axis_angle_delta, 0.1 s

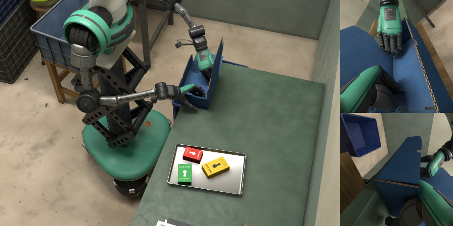R 482 -91 871, 74 4 -67, -7 100 -1, 52, tips 16 12 124, 21 83 125, 4 77 125, -12 78 121, -27 80 109. L 465 82 879, 27 12 -96, -45 89 -1, 0, tips 16 -35 125, 22 -51 126, 2 -48 124, -12 -45 120, -26 -47 109. Base. Camera 920 -1360 2409, -27 58 -77, 92 39 -3

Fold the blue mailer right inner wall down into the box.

right position: 0.1 -0.1 -0.2; rotation: 0.16 -0.96 0.23 2.2; gripper: 5.8; thumb: -0.1 0.1 0.0; index: 0.1 0.7 -0.1; middle: 0.0 0.2 0.0; ring: 0.0 0.2 0.0; little: 0.0 0.2 0.0
left position: -0.5 1.2 0.1; rotation: 0.01 0.27 -0.96 4.2; thumb: 0.0 0.1 -0.1; index: 0.0 -0.3 0.0; middle: -0.1 -0.3 -0.1; ring: 0.0 -0.4 0.0; little: 0.0 -0.3 0.0
base: 0.0 0.0 0.0
